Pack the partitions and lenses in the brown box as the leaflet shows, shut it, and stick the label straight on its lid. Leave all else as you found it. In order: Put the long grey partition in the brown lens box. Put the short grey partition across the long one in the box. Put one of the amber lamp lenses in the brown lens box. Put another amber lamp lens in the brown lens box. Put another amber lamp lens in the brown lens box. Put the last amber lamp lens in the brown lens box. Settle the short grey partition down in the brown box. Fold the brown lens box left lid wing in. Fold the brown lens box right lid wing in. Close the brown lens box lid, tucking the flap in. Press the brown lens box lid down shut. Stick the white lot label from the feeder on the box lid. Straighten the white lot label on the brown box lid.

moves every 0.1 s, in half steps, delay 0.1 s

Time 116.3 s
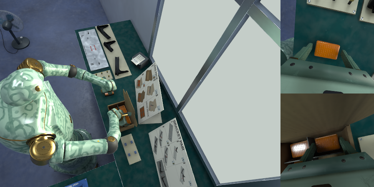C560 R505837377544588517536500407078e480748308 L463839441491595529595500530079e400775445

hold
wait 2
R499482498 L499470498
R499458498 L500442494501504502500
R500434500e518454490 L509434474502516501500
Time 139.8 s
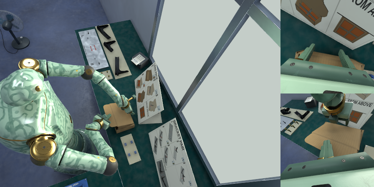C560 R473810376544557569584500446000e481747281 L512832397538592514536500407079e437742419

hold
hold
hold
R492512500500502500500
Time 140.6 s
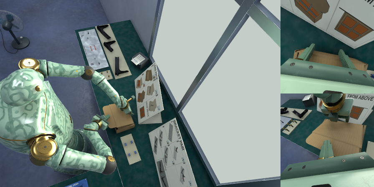C560 R470815376547558567582500442000e479752283 L511833397538591515536500407079e437743420

R488532502500508500500e484530517
R490532501502508499500e484528515
R492534502501508498500
R496534501503506497500
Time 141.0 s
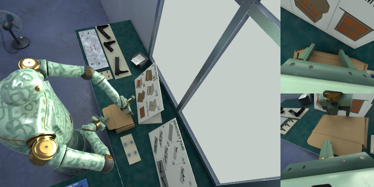C560 R468823376551557565578500438000e476759286 L511833397538591515536500407079e437743420

R498534501505506496500
R502534501508508493500
R507532502511512488500
R514526504514512485500
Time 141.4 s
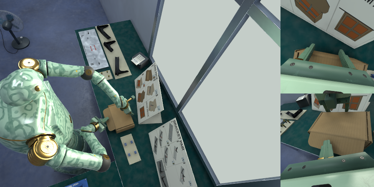C560 R468829377558550565575500433000e471766287 L510833397538591515536500407079e437743420

R519518507516510485500
R526510509516508485500
R530504510515508487500
R525502507508506491500
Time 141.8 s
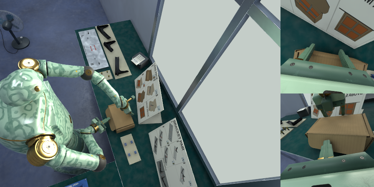C560 R471832378567534566570500429000e465773289 L511833398538591515536500407079e437743419

R518500505
R516494504503504495500
R513486502507506494500
R516474504509506489500
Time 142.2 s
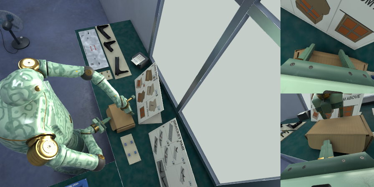C560 R472831378570530565568500427000e463775289 L511833398538591515537500407079e437743419

R514466504511504486500
R516464506511504486500e504496505
R516464506511502486500
R516466506509500489500
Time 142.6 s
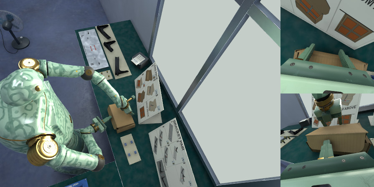C560 R474825379573519565566500425000e462776289 L511833398538591515537500407079e437743419

R514466504509500489500
R514466506511502486500
R516466506511502486500
R511478503508500491500
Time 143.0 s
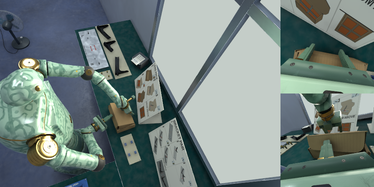C560 R476818380575509566566500425000e463775289 L511833398538591515537500407079e437743419

R507490502
hold
hold
hold
R512504505501500498500
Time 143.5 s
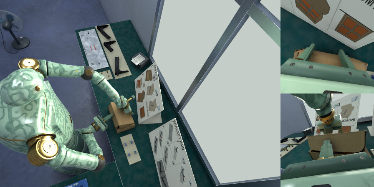C560 R476817380575506566566500425000e463775289 L511833398538591515537500407079e437743419

R519510507503498497500
R514516504503498497500
R505520503503500497500
R502524499501502498500
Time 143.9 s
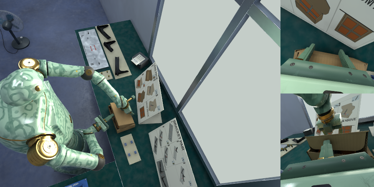C560 R478819380574502567567501426000e462775290 L511833398538591515537500407079e437743419

R504522501501502498500
R506514500
R507506502500500500500
hold
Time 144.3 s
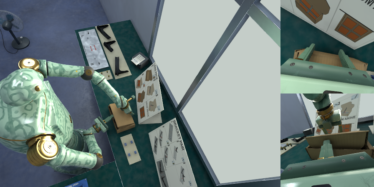C560 R477823380574500567567500426000e459778291 L511833398538591515537500407079e437743419

hold
hold
R494498495
R481496491497502503500
R481480491492500509500e516486485
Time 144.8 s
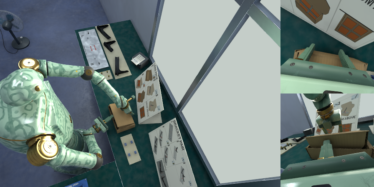C560 R476823380574500567567500426000e459778291 L511833398538591515537500407079e437743419

R486460494488498514500e534470479
R495442497482496518500
R502436501479494521500
R514450506478494523500
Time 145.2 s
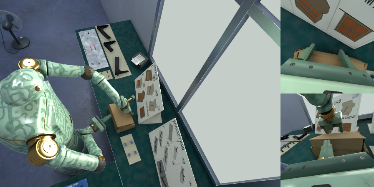C560 R473816378573513567568500426000e465773287 L511833398538591515537500407079e437742420

R527474506478494523500
R536492508476494524500
R542504508476494524500
R540510507478496523500
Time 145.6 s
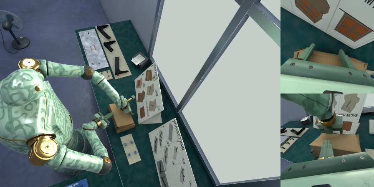C560 R480810380564540565571500430000e476759284 L511833397538591515536500407079e437742420

R535514506479496521500e532448515
R521522502486496515500
R506530498492498509500
R493532496
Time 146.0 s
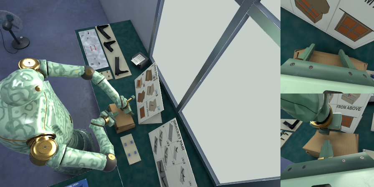C560 R486813381557555561573500432000e480752286 L511833397538591514536500407079e437742420

R487532498498500501500
R485532500
R487530500
R491518498
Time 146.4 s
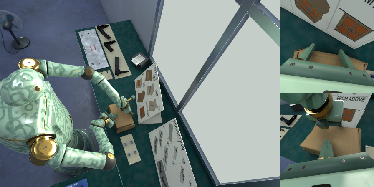C560 R484820381556557560573500432000e478756288 L511833397538591514536500407079e437743420

hold
R498502499
hold
hold
R498510501
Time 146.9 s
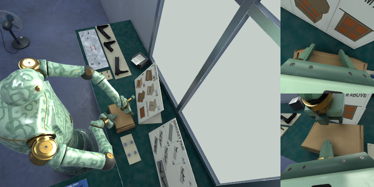C560 R483823380556557560573500432000e477757288 L511833397538591514536500407079e437743420

R496520501
R494526502
R494524502
R494514502
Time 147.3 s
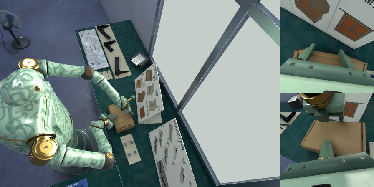C560 R483827381556557560573500432000e476760289 L511833397538591514536500407079e437743420

hold
hold
hold
E508500
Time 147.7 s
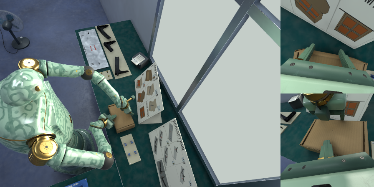C560 R482827381556556561573500432000e475760289 L511833397538591515536500407079e437743420

E532501
E565502
E597503
E615503
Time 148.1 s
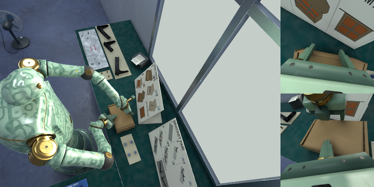C560 R482827381556556561573500432000e475760289 L511833397538591515536500407079e437743420

E616503
E598502
E565501
hold
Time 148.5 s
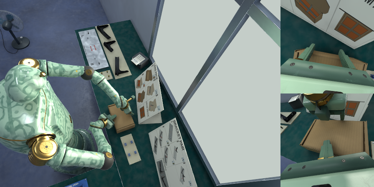C560 R482827381556556561573500432000e475760289 L511833397538591515536500407079e437743420

hold
hold
hold
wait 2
R501470498 L509482504
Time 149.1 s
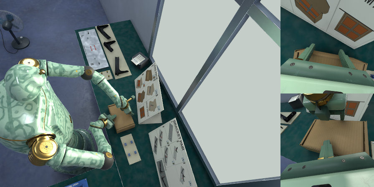C560 R482827381556556561573500432000e475760289 L511833397538591515536500407079e437743420

R501438498 L517460510502498501500
R502446501e517470497 L512430508e510448517
R500478500 L494416504503502499500e508428536
L462440521511514494500e497432562
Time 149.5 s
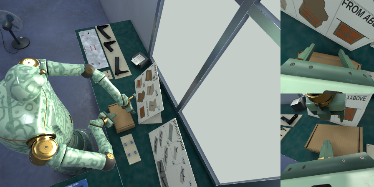C560 R482819381556558560573500432000e478756288 L513825398538591516537500407079e438737421

R499498502 L431476537522526490500e479462582
L412492546523530482500e465482594
L406492548519530478500e447502604
L407492546511524474500e431520605
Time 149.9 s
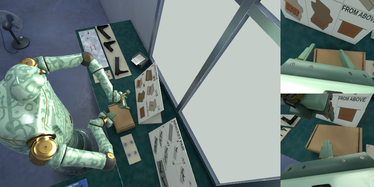C560 R482818381556557560573500432000e478755288 L501816405548585520522510403079e434727438

L408492544504518471500e424526597
L407494542497512468500e405538596
L408494544490508467500e384552593
L412496555489502466500
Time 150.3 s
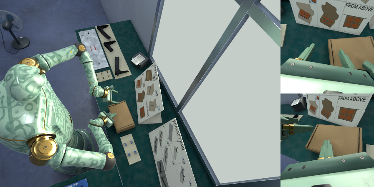C560 R482818381556557560573500432000e478755288 L481814415568572515511510401079e418732460

L420500556488496468500
L451500537491496481500e419524534
L481500513
L497500501501500498500
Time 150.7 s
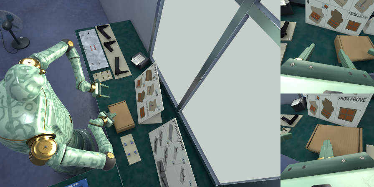C560 R482818381556557560573500432000e478756288 L465813425581558510513500401079e395740473

hold
hold
hold
B502501500
